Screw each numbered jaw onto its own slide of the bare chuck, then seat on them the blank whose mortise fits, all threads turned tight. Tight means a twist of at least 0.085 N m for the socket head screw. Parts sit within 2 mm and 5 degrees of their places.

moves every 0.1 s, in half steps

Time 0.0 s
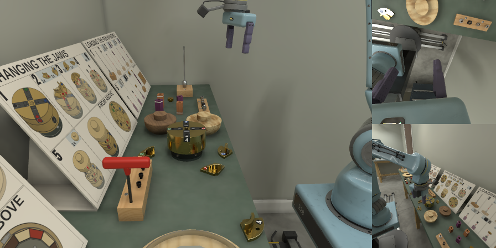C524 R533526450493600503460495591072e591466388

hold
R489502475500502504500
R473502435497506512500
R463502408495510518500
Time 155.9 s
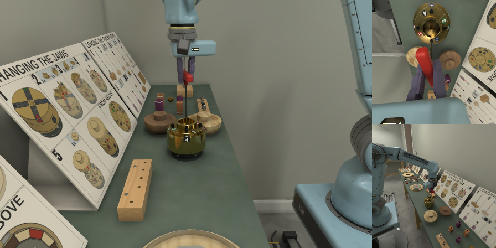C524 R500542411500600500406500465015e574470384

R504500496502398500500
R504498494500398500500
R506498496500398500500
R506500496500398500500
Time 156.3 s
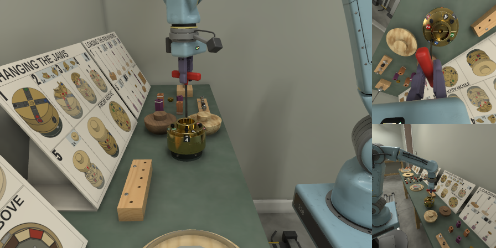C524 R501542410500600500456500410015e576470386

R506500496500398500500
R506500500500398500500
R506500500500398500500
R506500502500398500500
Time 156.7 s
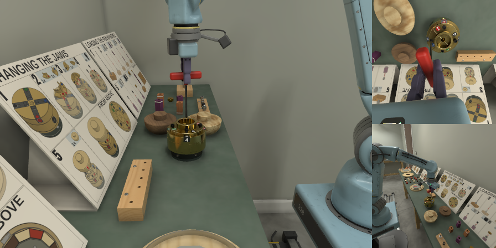C524 R502542410500600500531500405015e577470387

R506500502500398500500
R506500504500398500500
R504500504500398502500
R504498506500398502500
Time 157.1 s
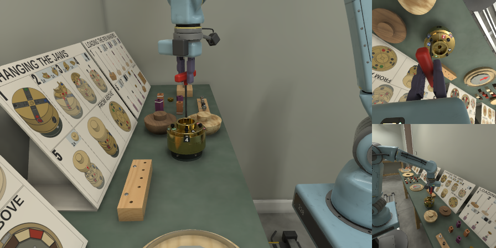C524 R503542411500600500589500453015e578469388

R504498506500398500500
R502500506500398500500
R500502506500396500500
R498504506500398500500
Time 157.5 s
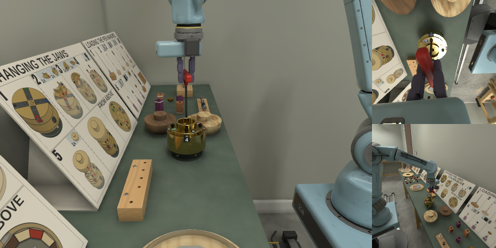C524 R503542412500600500596500528015e579469390

R498502506500424500500
R500500504500466500500
R500500500
hold
hold
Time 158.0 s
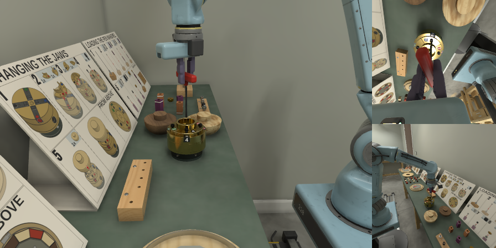C524 R503542413500600500586500551015e579470392

R500504500
R500510500
R500510500500506500500
R500504498500518500500
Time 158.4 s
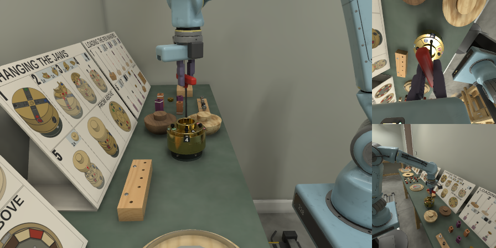C524 R503544413500600500587500549015e579470392

R500502498500544500500
R500502496500576500500
R500502494500596500500
R498502492500602500500e498500496
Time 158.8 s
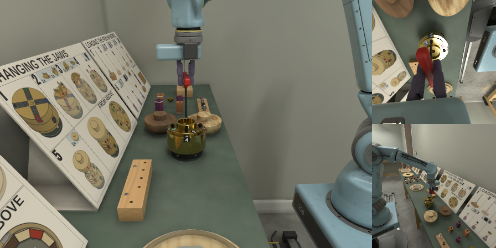C524 R503544412500600500600500501015e578470390

R498502494500602500500
R496502494500602500500
R496502494500600500500
R494502496500602500500
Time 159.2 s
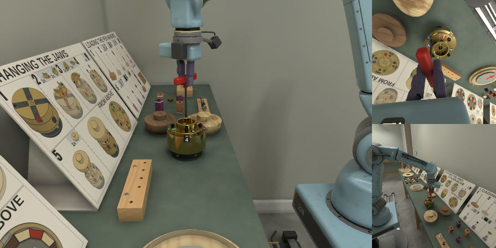C524 R502544411500600500573500432015e578470389

R494502498500602500500
R492502498500602500500
R494502500500602500500
R492502500500602500500
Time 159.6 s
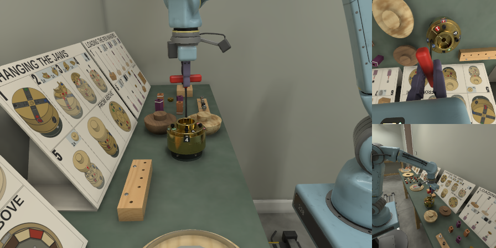C524 R501544410500600500505500400015e576470387

R492502502500600500500
R494502502500600500500
R494502504500602500500
R494502506500606500500
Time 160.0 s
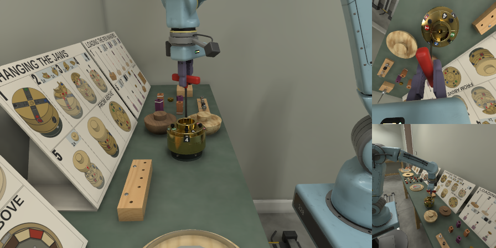C524 R500544411500600500435500424015e574470385

R496502506500606500500
R498502508500604500500
R500502508500606500500
R500502508500606500500
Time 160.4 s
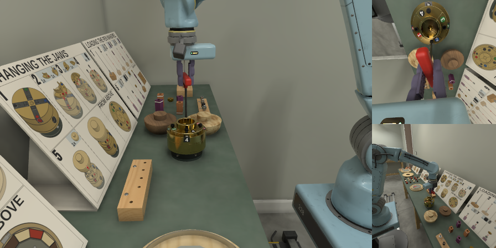C524 R499544412500600500400500493015e573471383

R502502508500608500500
R502502506500606500500
R504502506500606500500
R506502506500604500500
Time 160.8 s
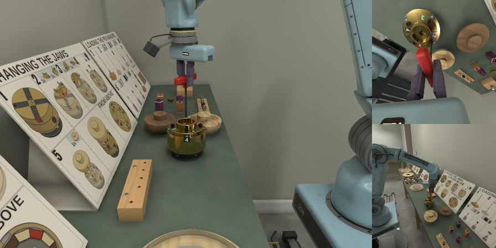C524 R500544413500600500426500567015e572471381

R506502504500604500500
R506502502500606500500
R506502502500606500500e502500496
R506502500500578500500
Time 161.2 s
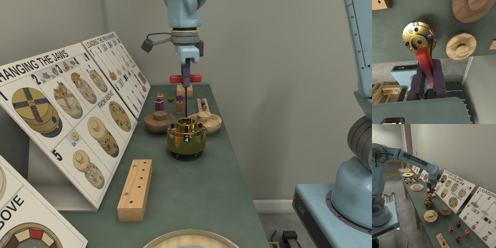C524 R501544414500600500496500600015e572471380

R502502500500534500500
hold
hold
hold
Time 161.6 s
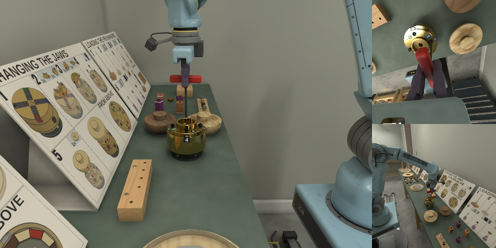C524 R501544414500600500511500599015e572471379

R500496500500494500500
R500490500500482500500
R498488500500448500500
R494492500500416500500
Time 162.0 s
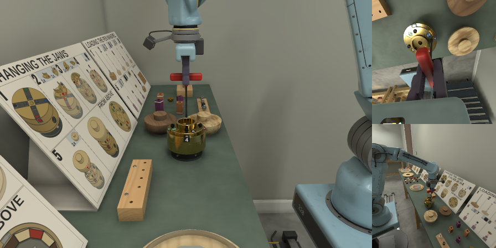C524 R501542414500600500493500600015e573470380

R492496498500400500500
R494498498500398500500
R494500496500396500500
R494500494500394500500
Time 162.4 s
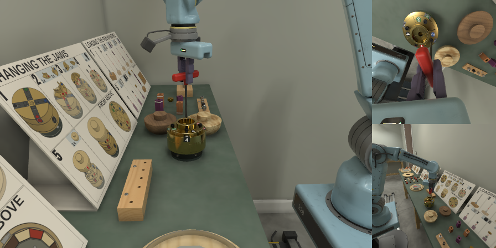C524 R500542413500600500426500568015e572471382

R496500494500394500500
R498500494500394500500
R500500494500394500500
R502500492500394500500
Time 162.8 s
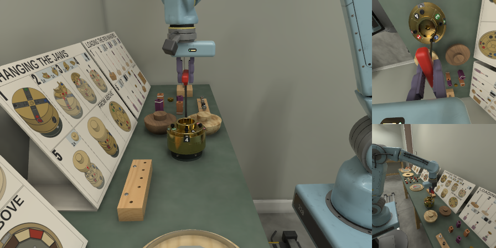C524 R499542412500600500400500494015e573471383

R502500494500398500500
R502500494502398500500
R504498496502396500500
R504498494500396500500
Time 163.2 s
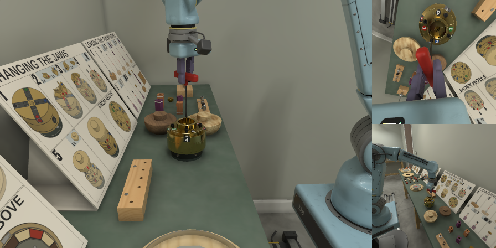C524 R500542411500600500433500426015e575470385

R506500496500398500500
R506500498500398500500
R508500498500398500500
R506500500500398500500
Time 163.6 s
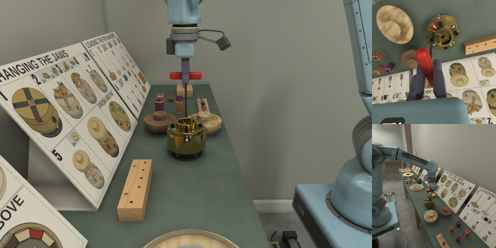C524 R501542410500600500503500400015e576470386

R506500502500398500500
R506500502500398500500
R506500504500398500500
R504498504500398500500
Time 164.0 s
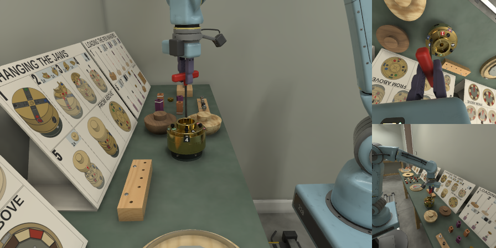C524 R502542411500600500572500430015e578470387

R504500506500398500500e507500516
R502500506500396500500
R502500508500398500500
R500502504500398500500
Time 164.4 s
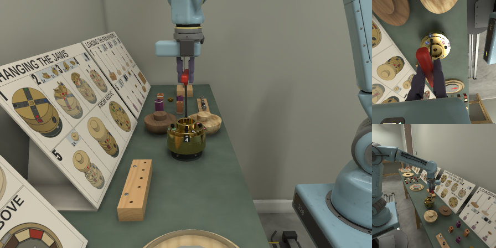C524 R503542412500600500600500500015e579470390

R500502506498400500500
R498502506498426500500
R498500502500466500500
R500500500
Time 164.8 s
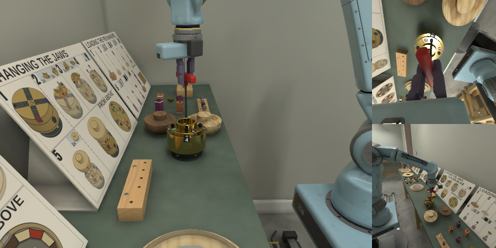C524 R503542413500600500586500550015e579470392

R500500500500498500500
R500500500
hold
hold
R500500502
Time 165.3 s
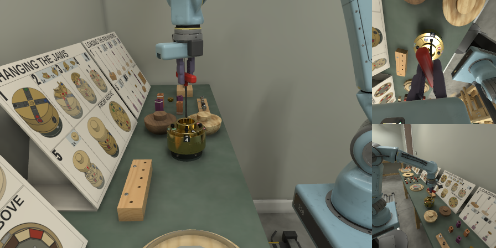C524 R503542413500600500586500551015e579470392

R500504502
R500510502
R500510500500508500500
R500504500500518500500
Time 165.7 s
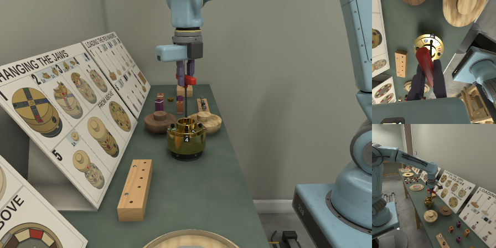C524 R503544413500600500587500549015e578470392

R502500498500546500500
R502500496502578500500
R500500494502596500500
R498500494502600500500
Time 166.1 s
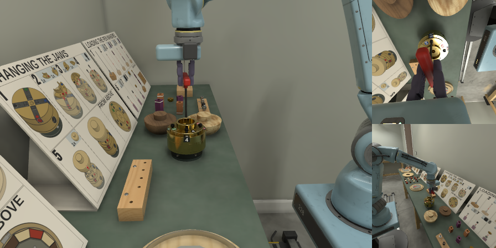C524 R503544412500600500600500500015e578470390

R498500494502598500500
R498500494502598500500
R496500496500598500500
R494500498500598500500
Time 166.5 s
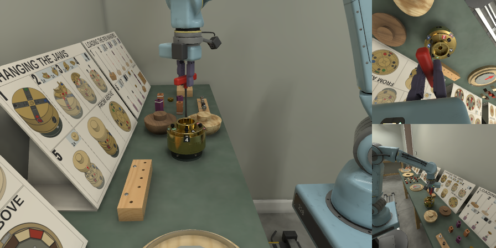C524 R502544411500600500574500433015e577470388

R494500498502600500500
R494500498502600500500
R494500500502602500500
R492500502502602500500
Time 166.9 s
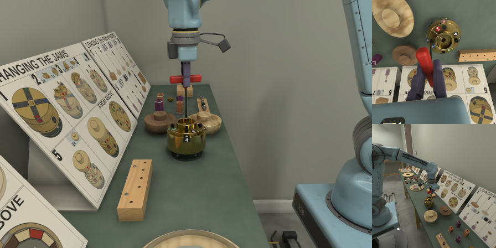C524 R501544410500600500508500400015e576470386

R494500502502604500500
R494500504502604500500
R494500506502604500500
R496500506500602500500
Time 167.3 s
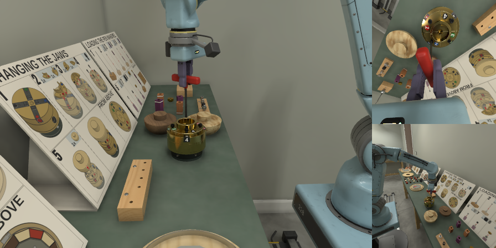C524 R500544411501600500436500423015e574470385

R496500508502604500500
R498502508502604500500
R498502508502604500500
R500502508502604500500
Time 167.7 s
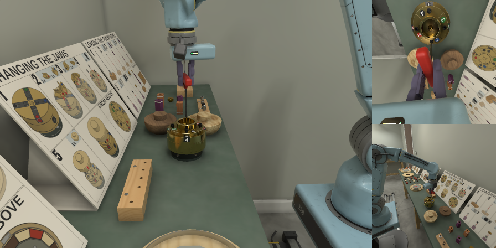C524 R499544412500600500400500491015e572471383

R502502508502602500500
R502502508500604502500
R504502508500602500500
R504502506502598500500e500500498
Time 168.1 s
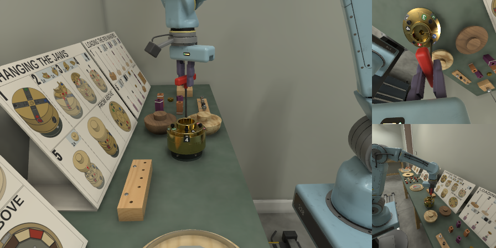C524 R500544413500600500422500562015e571471381

R504502504502586500500
R506502504500572500500
R504502504500566500500
R504502502502560500500
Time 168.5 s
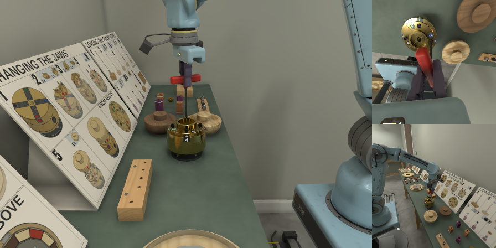C524 R500544414500600500468500595015e572471380

R502502502502536500500
hold
hold
R500502502500486500500
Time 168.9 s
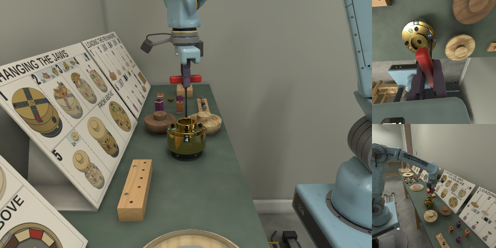C524 R501544414500600500482500598015e572471380

R498502502500470500500
R498502500500476500500
R500502500502490500500
R500502500
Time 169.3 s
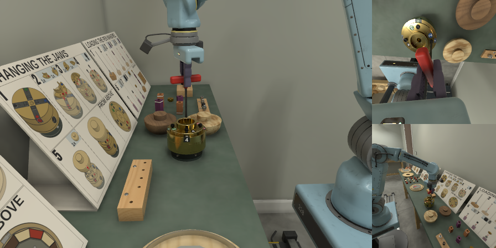C524 R500544414500600500468500595015e572471380

hold
R500500500
R500492500
R500484500500492500500
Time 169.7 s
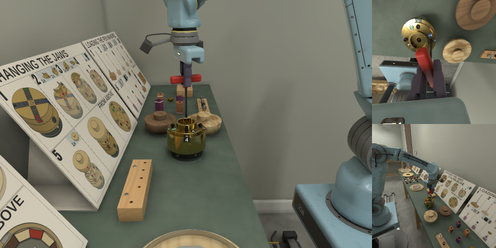C524 R501543414500600500468500595015e572471380

R500478500500458500500
R500476498500420500500
R500478494500402500500
R501480490500400498500
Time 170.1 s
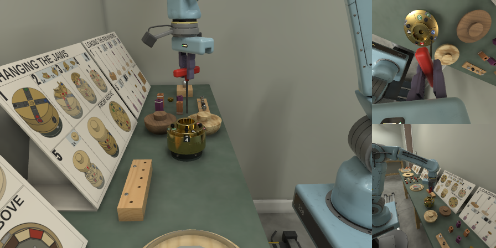C524 R501539413500600500426500568015e574470381

R501482486502398498500
R503486482500396500500
R503488478500394500500
R503492478500394500500
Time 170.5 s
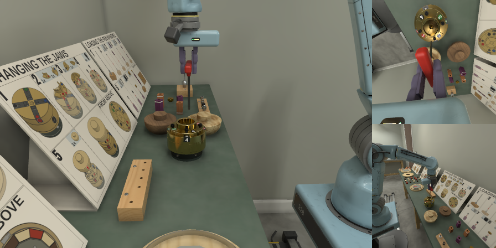C524 R501535410500600500400500497015e576469381

R503494476500394500500
R503496478500394500500
R503500476500394498500
R503502476500396500500
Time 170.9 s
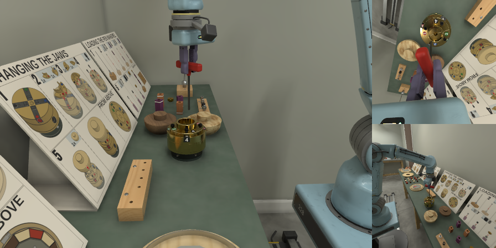C524 R502535405500600500433500426015e578469381

R503502476500394500500
R503504476500394500500
R503506478500394500500
R503508478500394500500
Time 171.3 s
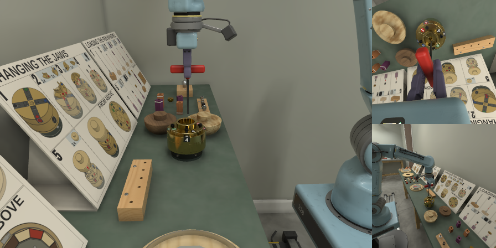C524 R502536400500600500506500400015e580468381

R503508478500394500500
R503512480500394500500
R503514482500394500500
R503518486500396500500
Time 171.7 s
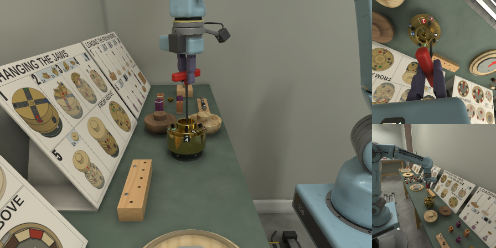C524 R503538395501600500575500434015e581468381

R500520492500404502500
R500516496500440500500
R500506498500478500500
hold
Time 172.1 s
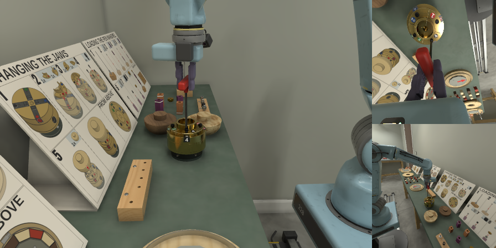C524 R503541394500600500597500475015e581468381

hold
R500502500500500500500
R502504500
R502508500
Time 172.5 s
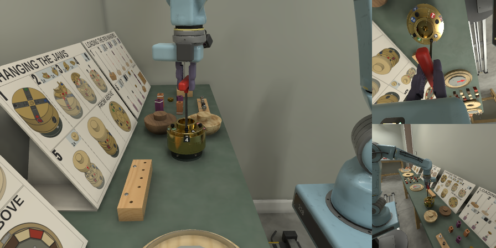C524 R503542394500600500597500475015e581468381

R500512500
R500510500
hold
hold
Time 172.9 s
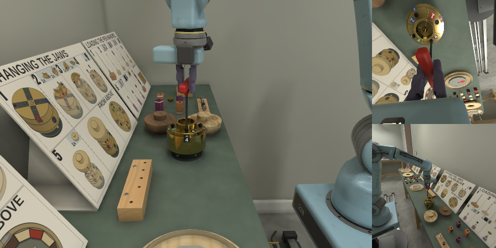C524 R503543394500600500597501475015e581468381

R498502498498540500500
R496502496498582500500
R496500494500600498500
R494500494500598498500
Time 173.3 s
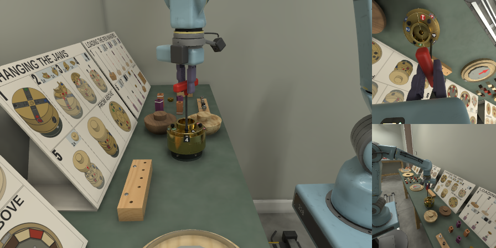C524 R503543393500600500574500433015e580468381

R494500496500598500500
R494500498500600500500
R494500500500600500500
R494502500500600500500
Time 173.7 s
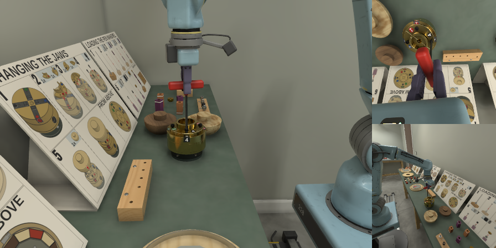C524 R502543393500600500509500400015e579468379

R494502502500600500500
R494502502500602500500
R494502504500602498500
R496502506500602498500
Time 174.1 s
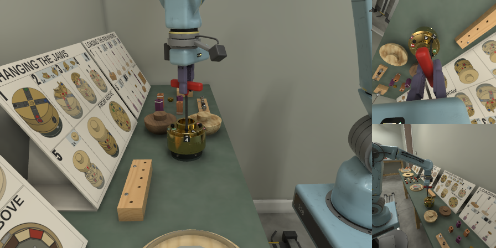C524 R500543393500600500438500422015e577469378

R496502506500604500500
R498502506500604500500
R498502506500604500500
R500502508500604500500
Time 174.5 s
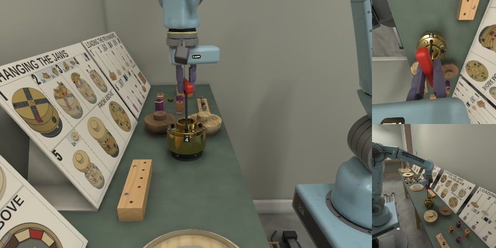C524 R500543394500600500401500488015e576469377

R502502508500604500500e498500502
R502502506500604500500
R504502506500604500500
R506502506500604500500
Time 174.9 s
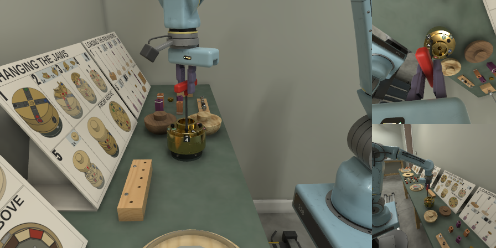C524 R500543396500600500421500561015e576469376

R506502504498604500500
R506502504500604500500
R506502502500604500500
R508502500500602500500
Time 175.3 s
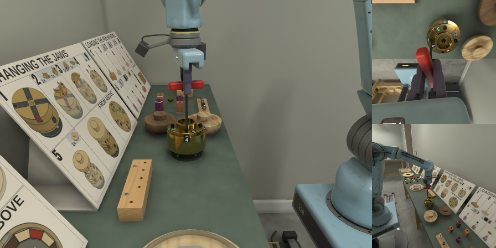C524 R501543396500600500487500599015e577469375

R508502498500600500500
R506502498500584500500
R502502498500546500500
R500502500500514498500
